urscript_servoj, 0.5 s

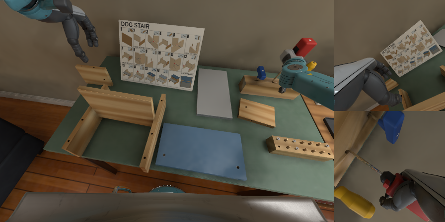R joints 69 52 -81 63 -22 -46 29, 674 -584 1003, 33 -94 -13, 94 32 6, 0, tips 20 29 123, 20 38 106, 6 31 86. L joints 81 49 -46 119 61 -102 53, 494 230 1142, 1 -1 -100, -100 1 -1, 58, tips 15 -10 124, 21 -83 125, 4 -83 125. Torso joints 323. Base. Camera 134 1 1366, 56 1 -83, 2 -100 0
servoj([1.2129, 0.9081, -1.4168, 1.1010, -0.3875, -0.8078, 0.5135]) # right
rq_move(255) # right
set_thumb([0.020, 0.029, 0.123]) # right
set_index([0.020, 0.038, 0.106]) # right
set_middle([0.006, 0.031, 0.086]) # right
servoj([1.4115, 0.8544, -0.8105, 2.0735, 1.0708, -1.7868, 0.9299]) # left
rq_move(100) # left
set_thumb([0.015, -0.010, 0.124]) # left
set_index([0.021, -0.083, 0.125]) # left
set_middle([0.004, -0.083, 0.125]) # left
set_torso([0.323])
set_base([0.000, 0.000, 0.0000])

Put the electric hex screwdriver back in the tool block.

servoj([1.1988, 0.8904, -1.4166, 1.0701, -0.4134, -0.8010, 0.5391]) # right
set_thumb([0.024, 0.048, 0.119]) # right
set_index([0.020, 0.032, 0.103]) # right
set_middle([0.006, 0.026, 0.073]) # right
servoj([1.4132, 0.8498, -0.8129, 2.0687, 1.0684, -1.7874, 0.9288]) # left
set_index([0.022, -0.083, 0.125]) # left
